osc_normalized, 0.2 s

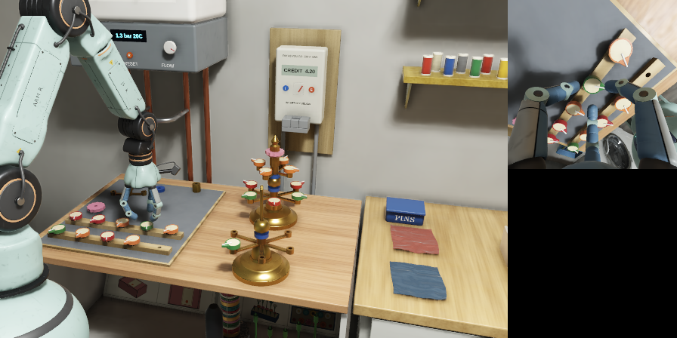R 367 -87 70, 0 0 -100, -100 -8 0, 44, tips 0 -30 146, 26 15 146, -26 15 147. Base. Camera -695 -660 676, 90 23 -38, 25 -97 0

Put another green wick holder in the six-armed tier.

[0.000, -0.001, -0.091, 0.000, 0.000, 0.000, 0.38, 0.000, 0.000, 0.000, 0.000, 0.000, 0.000, 0.000, 0.000, 0.000, 0.000, 0.000, 0.000]
